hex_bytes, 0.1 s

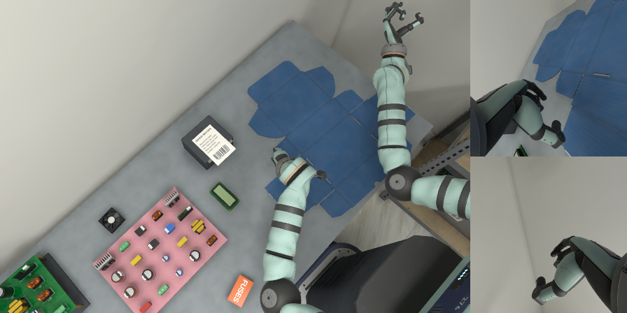R 474 790 710, 60 -54 59, -59 19 78, 30, tips 13 10 91, 13 69 91, 5 37 62. L 128 1034 328, -2 99 -11, 31 -10 -95, 30, tips 13 -10 91, 13 -69 91, 6 -36 62. Base. Camera 1096, 0 94 33, 100 0 0

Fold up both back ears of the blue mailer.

9447FF80F7EB9D47A59F6800800800800800800800800800800800800800800800A02800800800800800800800800800800800800
